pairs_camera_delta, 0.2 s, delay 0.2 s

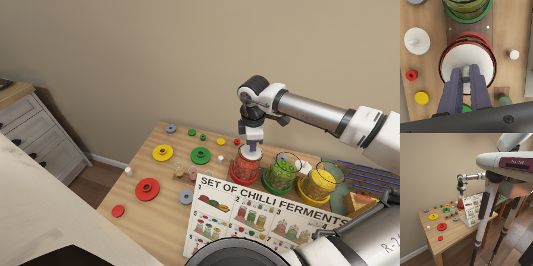R 185 46 607, 20 69 70, -13 72 -68, 11. Base. Camera 671, 0 -69 -73

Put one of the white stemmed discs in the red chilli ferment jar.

position x=+0 y=+30 z=+31 rotation rx=+0.1 ry=+0.0 rz=-0.1 grip=-11 | base forward=+0 left=+0 turn_left=+0.0
